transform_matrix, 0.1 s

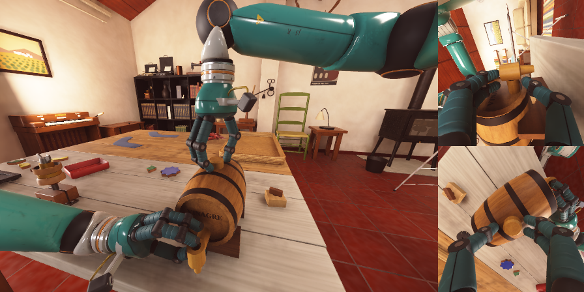R 464 -116 180, 1 1 -100, -41 91 1, 42, tips 0 -30 145, 12 29 147, -12 29 146. L 381 -50 71, -47 -88 8, 16 -17 -97, 36, tips 0 27 146, 12 -26 146, -12 -26 147. Base. Camera 192 -30 297, 91 -30 -30, -32 -95 0
right matrix: -0.912 -0.411 0.010 0.464 -0.411 0.912 0.011 -0.116 -0.014 0.006 -1.000 0.180; gripper: 0.042; thumb: 0.000 -0.030 0.145; index: 0.012 0.029 0.147; middle: -0.012 0.029 0.146
left matrix: -0.869 0.157 -0.469 0.381 0.445 -0.168 -0.880 -0.050 -0.217 -0.973 0.077 0.071; gripper: 0.036; thumb: 0.000 0.027 0.146; index: 0.012 -0.026 0.146; middle: -0.012 -0.026 0.147
base: 0.000 0.000 0.000

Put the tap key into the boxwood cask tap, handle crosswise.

right matrix: -0.912 -0.411 0.009 0.464 -0.411 0.912 0.012 -0.116 -0.013 0.007 -1.000 0.191; thumb: 0.000 -0.030 0.146
left matrix: -0.869 0.156 -0.469 0.387 0.445 -0.168 -0.880 -0.040 -0.216 -0.973 0.077 0.070
